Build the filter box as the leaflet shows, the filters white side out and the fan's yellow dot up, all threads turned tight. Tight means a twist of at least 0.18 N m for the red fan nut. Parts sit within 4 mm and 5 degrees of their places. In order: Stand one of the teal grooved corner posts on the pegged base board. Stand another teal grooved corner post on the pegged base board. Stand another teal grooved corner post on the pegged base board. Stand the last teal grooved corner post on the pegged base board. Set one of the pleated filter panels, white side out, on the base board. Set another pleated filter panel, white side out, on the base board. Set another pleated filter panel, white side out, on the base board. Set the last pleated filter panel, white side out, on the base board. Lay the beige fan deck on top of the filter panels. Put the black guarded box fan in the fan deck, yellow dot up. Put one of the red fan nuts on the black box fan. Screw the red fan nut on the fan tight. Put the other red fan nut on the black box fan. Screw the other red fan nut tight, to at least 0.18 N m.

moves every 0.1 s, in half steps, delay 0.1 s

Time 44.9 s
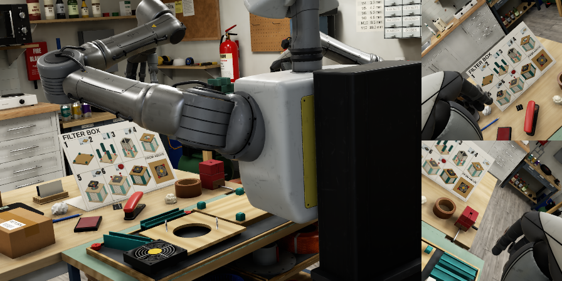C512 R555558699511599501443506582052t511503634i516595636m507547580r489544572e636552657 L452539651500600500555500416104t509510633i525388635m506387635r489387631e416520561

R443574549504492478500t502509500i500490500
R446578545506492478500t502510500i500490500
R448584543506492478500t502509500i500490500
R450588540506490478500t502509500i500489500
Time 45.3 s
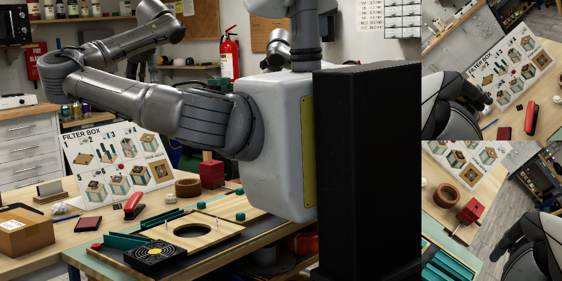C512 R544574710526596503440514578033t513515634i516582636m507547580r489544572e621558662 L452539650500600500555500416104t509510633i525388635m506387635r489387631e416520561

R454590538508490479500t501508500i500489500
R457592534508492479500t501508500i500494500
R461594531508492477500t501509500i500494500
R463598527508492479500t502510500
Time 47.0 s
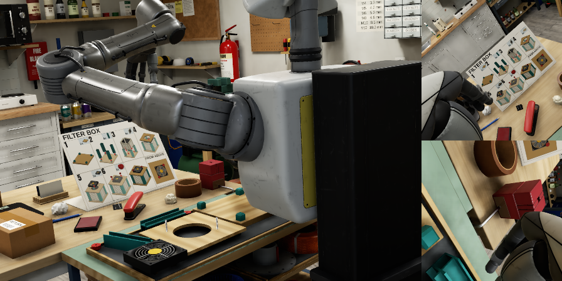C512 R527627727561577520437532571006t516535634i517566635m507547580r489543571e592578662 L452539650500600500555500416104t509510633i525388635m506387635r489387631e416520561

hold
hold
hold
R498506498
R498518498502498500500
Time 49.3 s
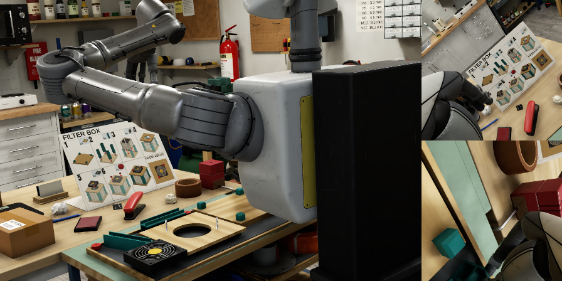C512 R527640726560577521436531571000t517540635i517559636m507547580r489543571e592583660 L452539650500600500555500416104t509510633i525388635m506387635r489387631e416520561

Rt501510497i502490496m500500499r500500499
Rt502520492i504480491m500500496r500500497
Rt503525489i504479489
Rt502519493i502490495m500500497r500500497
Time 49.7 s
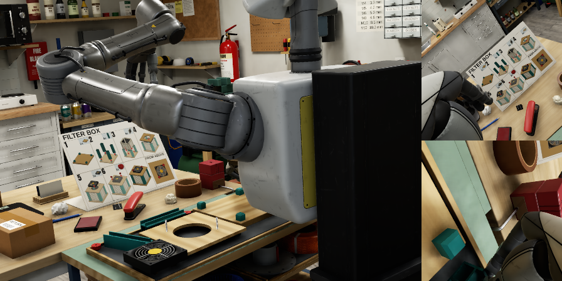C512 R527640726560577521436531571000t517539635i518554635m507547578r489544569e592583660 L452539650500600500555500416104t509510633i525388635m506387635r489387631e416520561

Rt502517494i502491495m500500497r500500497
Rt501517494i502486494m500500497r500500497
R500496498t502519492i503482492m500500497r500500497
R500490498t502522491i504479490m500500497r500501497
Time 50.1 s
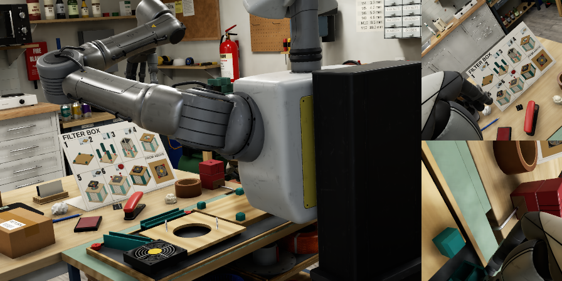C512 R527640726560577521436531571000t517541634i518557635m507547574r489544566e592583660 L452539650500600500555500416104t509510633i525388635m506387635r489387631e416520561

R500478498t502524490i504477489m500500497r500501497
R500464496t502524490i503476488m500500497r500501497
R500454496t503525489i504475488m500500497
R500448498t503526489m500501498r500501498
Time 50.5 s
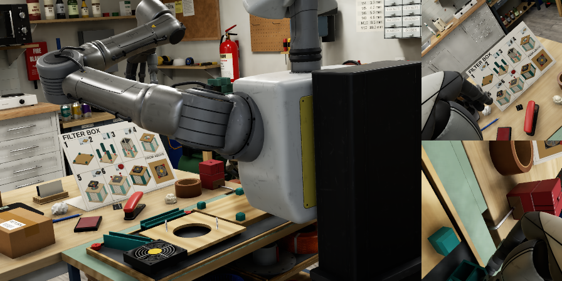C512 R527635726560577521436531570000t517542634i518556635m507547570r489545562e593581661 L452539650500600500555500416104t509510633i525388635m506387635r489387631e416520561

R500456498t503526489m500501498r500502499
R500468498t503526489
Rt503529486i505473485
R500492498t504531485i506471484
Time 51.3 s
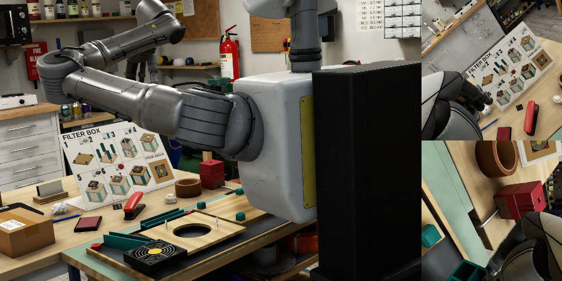C512 R527627726560577521436531570000t517542634i518556635m507548568r489547560e594578662 L452539650500600500555500416104t509510633i525388635m506387635r489387631e416520561

R498476496493500507500t504531485
R497460494489502515500t504531485
R495446491482502520500t504531485
R491434489478502524500t504531485e509468509
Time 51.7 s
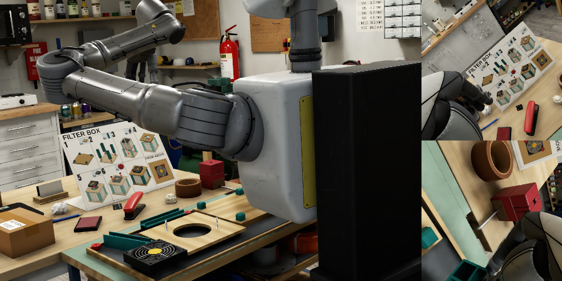C512 R527622726555582516434530569000t517542634i518556635m507548568r489547560e596575663 L452539650500600500555500416104t509510633i525388635m506387635r489387631e416520561

R485432485476502526500t504531485e503468510
R478434478475502528500t504531485e501474508
R472440471475502528500t504531485
R467444467475502528500t504531485
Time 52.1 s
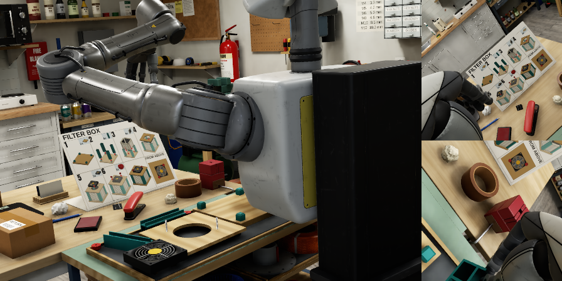C512 R522610722538593500429529565000t517542634i518556635m507548568r489547560e598569664 L452539650500600500555500416104t509510633i525388635m506387635r489387631e416520561

R463452465475502528500t504531485
R459460460475502528500t504531485
R458466458475502528500t504531485
R456472456475502530500t504531485i506472485
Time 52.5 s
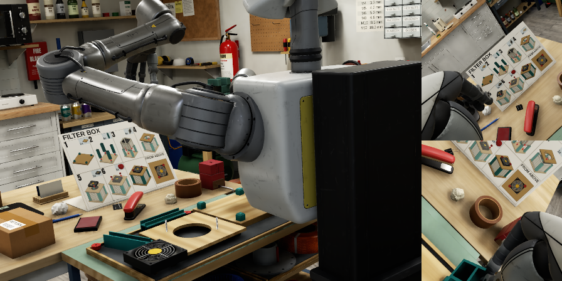C512 R514601714519597484425525561000t517542634i518556635m507548568r489547560e597569664 L452539650500600500555500416104t509510633i525388635m506387635r489387631e416520561

R456478456475502530500t504531485
R454484456475502528500t504531485
R454488456475502528500t504531485
R452494453475502530500t504531485
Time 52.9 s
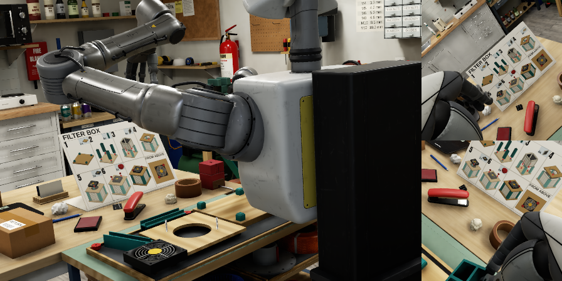C512 R503597704498594467421519558000t517542634i518556635m507548568r489547560e596574663 L452539650500600500555500416104t509510633i525388635m506387635r489387631e416520561

R452500451475500530500t504531485
R452508451475500530500t504531485
R454512456475502528500t504531485
R461522460478502526500t504531485
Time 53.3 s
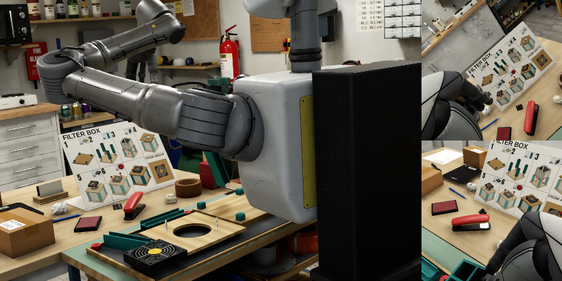C512 R492597695479585451418512556000t517542634i518556635m507548568r489547560e594583659 L452539650500600500555500416104t509510633i525388635m506387635r489387631e416520561

R469526467480502524500t504531485
R478524478486502519500t504531485
R487518487491502513500t504531485
R497510492t504531485
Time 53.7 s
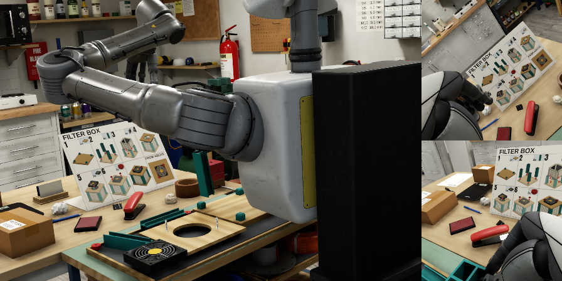C512 R486602689467574442417507556000t517542634i518556635m507548568r489547560e593591655 L452539650500600500555500416104t509510633i525388635m506387635r489387631e416520561

R499502494498500502500t504531485
Rt504531485
Rt504531485
R500498498500500502500t504531485
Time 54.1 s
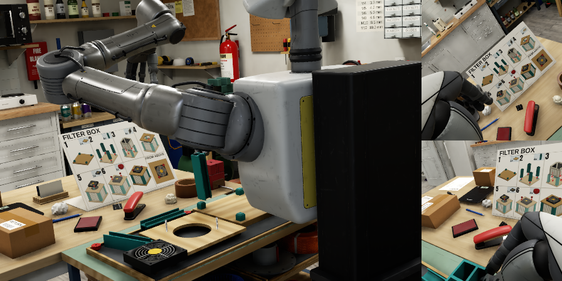C512 R485603688465572440417506556000t517542634i518556635m507548568r489547560e593592655 L452539650500600500555500416104t509510633i525388635m506387635r489387631e416520561

R502500498500500504500t504531485
R502504496497498508500t504531485
R502506496497498510500t504531485
R502510498497498512500t504531485
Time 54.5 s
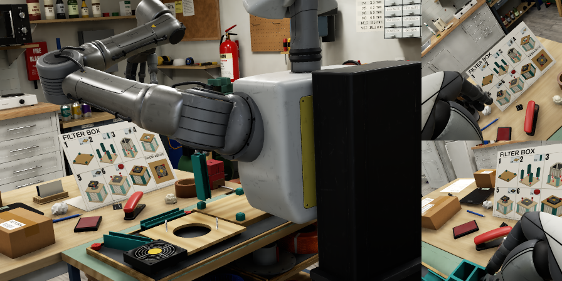C512 R485604688463570439416504555000t517542634i518556635m507548568r489547560e594594654 L452539650500600500555500416104t509510633i525388635m506387635r489387631e416520561

R504514498497500508500t504531485
R502518498498500504500t504531485
R500520498t504531485
R500524496t504531485
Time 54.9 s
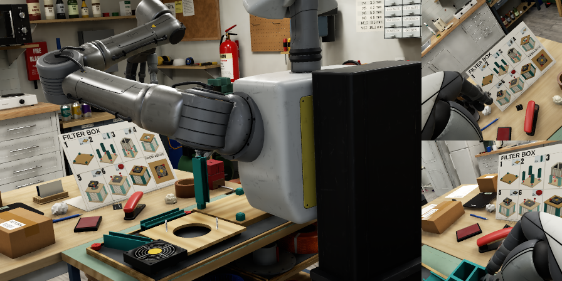C512 R486607688460567438416500555000t517542634i518556635m507548568r489547560e594597652 L452539650500600500555500416104t509510633i525388635m506387635r489387631e416520561

R500522496t504531485
R500516498t504531485
R500508498t504531485
Rt504531485
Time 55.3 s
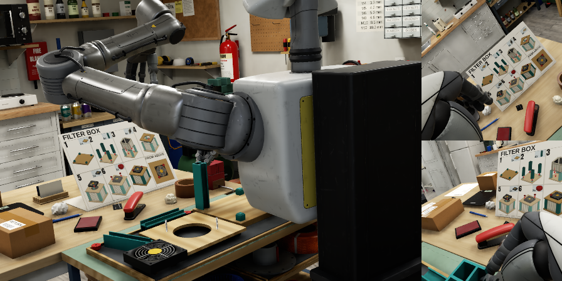C512 R486611688460567438416500554000t517542634i518556635m507548568r489547560e594598651 L452539650500600500555500416104t509510633i525388635m506387635r489387631e416520561

Rt504531485
Rt504531485
Rt502524490i504478490
Rt501508497i502492497
Rt500499500i500500499
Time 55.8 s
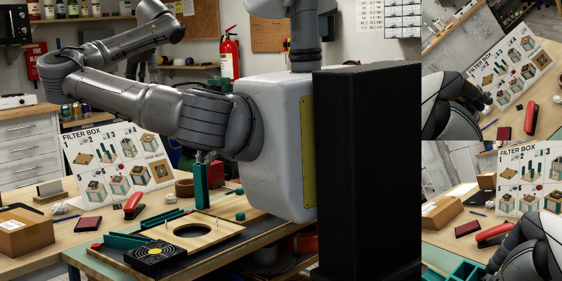C512 R486611688460567438416501554000t517542634i518557635m507548568r489547560e594598651 L452539650500600500555500416104t509510633i525388635m506387635r489387631e416520561

Ri499500500
Rt500499500i499500500
Ri500501500
Rt500498499i500502499
Rt499495499i499507499m500499503r500499503
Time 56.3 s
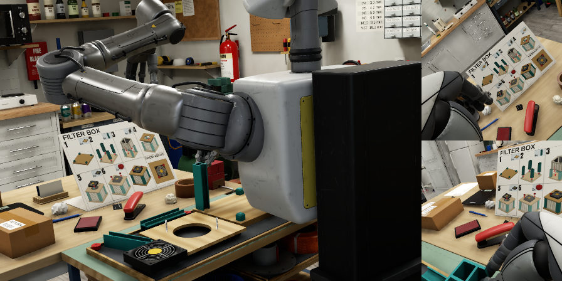C512 R486612688460567438416501554000t517539634i518558635m507548568r489547560e594598651 L452539650500600500555500416104t509510633i525388635m506387635r489387631e416520561

Rt499494500i499508500m500499505r500499506
Rt499497501i499505501m500497506r500499506
R500496496t500500501m500499507r500499506
R500488496m500501505r500498504
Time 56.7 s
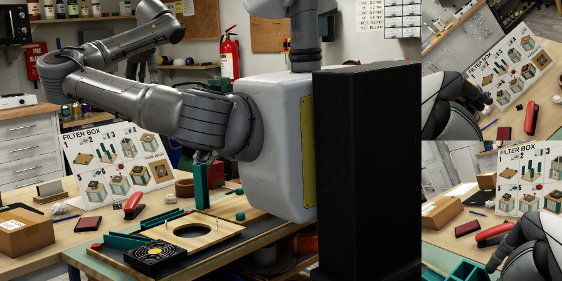C512 R486612688460567438416501554005t516534634i517566635m507546573r489545567e594598651 L452539650500600500555500416104t509510633i525388635m506387635r489387631e416520561

R502476498m500501504r500498504
R504454500
R512440503t500499500i500501500m500500502
R531444515500502498500t499496500i499505500m500500502
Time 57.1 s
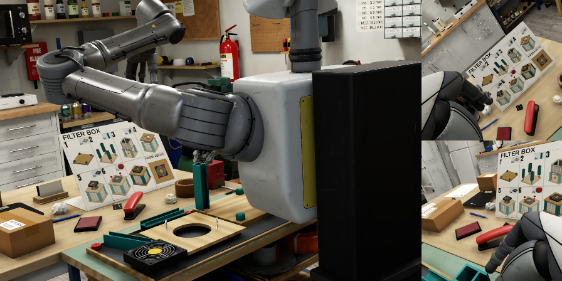C512 R486606688460567438416501555005t516535634i517565636m507547578r489543571e595595653 L452539650500600500555500416104t509510633i525388635m506387635r489387631e416520561

R554458529500506498500t499492500i500508500
R576484543498508498500t498490500i499510500
R590506552498508498500t498489500i500511500
R595518555496508498500t499491500i500509500
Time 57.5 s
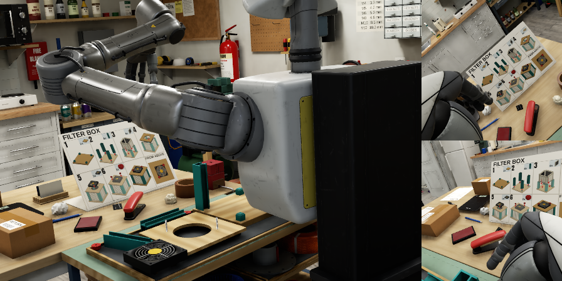C512 R498599695458568439419502558019t514526634i516575636m507547580r489543571e604592654 L452539650500600500555500416104t509510633i525388635m506387635r489387631e416520561

R598524553496510498500
R596524553498510498500
R596528553498510496500
R594532553498508496500
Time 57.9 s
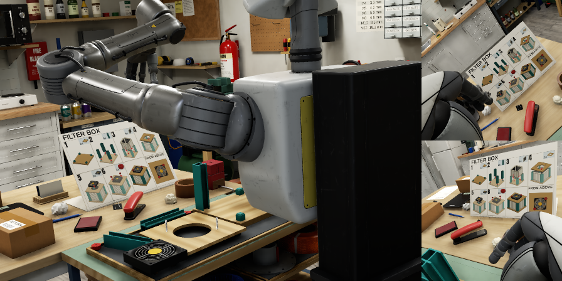C512 R518605707455567441423504564029t513519634i516582636m507547580r489543571e614591653 L452539650500600500555500416104t509510633i525388635m506387635r489387631e416520561

R592536553498508496500
R590538550498510496500
R590540550498510496500
R588546548498510496500
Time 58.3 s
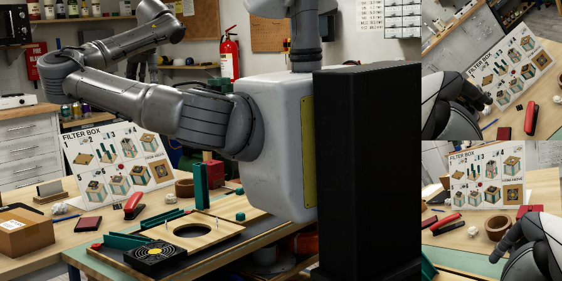C512 R537613719453567443428507568029t513519634i516582636m507547580r489543571e619589652 L452539650500600500555500416104t509510633i525388635m506387635r489387631e416520561

R584550548498510498500
R577558541498510498500
R565558536500508496500
R546548524500506496500
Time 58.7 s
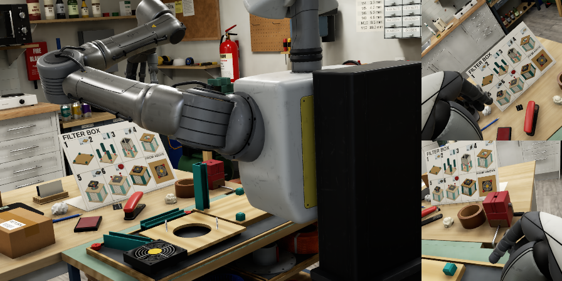C512 R554624729449566445432509573029t513519634i516582636m507547580r489543571e618587654 L452539650500600500555500416104t509510633i525388635m506387635r489387631e416520561

R529532515
R514516503500502498500
R504502498
hold
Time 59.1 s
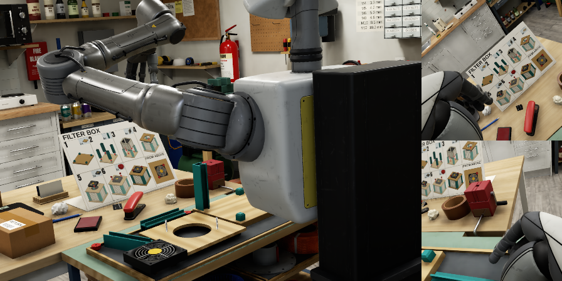C512 R560631732449567446434510575029t513519634i516582636m507547580r489543571e616586655 L452539650500600500555500416104t509510633i525388635m506387635r489387631e416520561

hold
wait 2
R498496496
R496496496
hold
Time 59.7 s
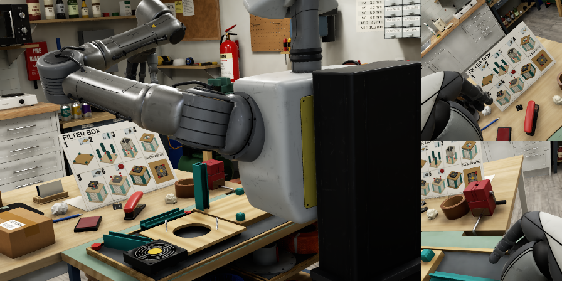C512 R560631732449567446434511575029t513519634i516582636m507547580r489543571e616586655 L452539650500600500555500416104t509510633i525388635m506387635r489387631e416520561

hold
hold
R501506494
R501518494
R500534496
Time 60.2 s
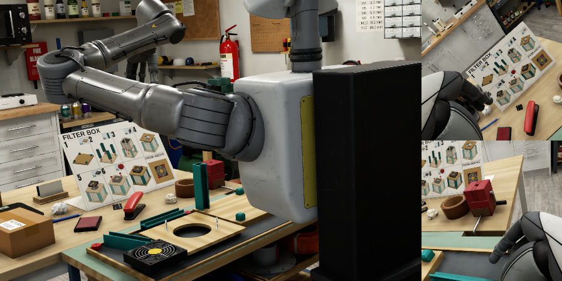C512 R560632732449567446434511575029t513519634i516582636m507547580r489543571e615586655 L452539650500600500555500416104t509510633i525388635m506387635r489387631e416520561

R500542496
R499542494
R498534496
R498520496
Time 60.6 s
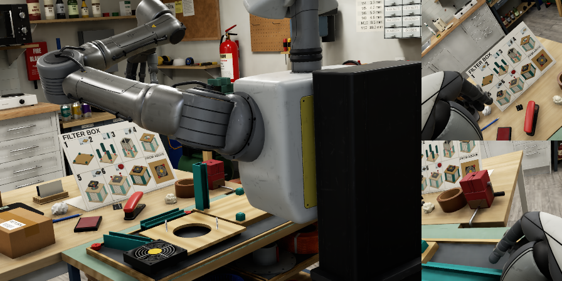C512 R560640732449567446434510575029t513519634i516582636m507547580r489543571e609586656 L452539651500600500555500416104t509510633i525388635m506387635r489387631e416520561

R501512494
hold
Rt501504500i500498500
R501496492t501506500i500494500
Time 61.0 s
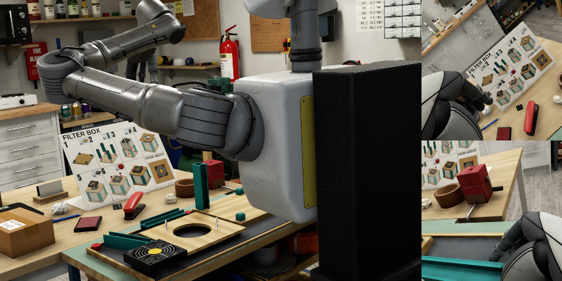C512 R560643732449567446434510575029t513519634i516582636m507547580r489543571e607586657 L452539650500600500555500416104t509510633i525388635m506387635r489387631e416520561

R503496490t501509499i501492499m500500499r500500499
R503496490t500501500i500499500m500501500r500501500
R503494490t500499500i499500500
Rt500499500m500500501
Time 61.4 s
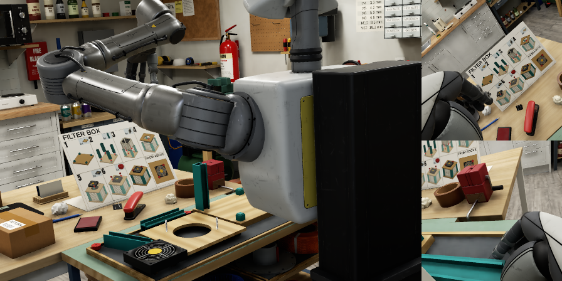C512 R560643731449567446434510575021t514525634i517577635m507547580r489544571e610587656 L452539650500600500555500416104t509510633i525388635m506387635r489387631e416520561

hold
Rr500499500
Rt500503500i500496500
Rt501505500i500495500
Ri500494500
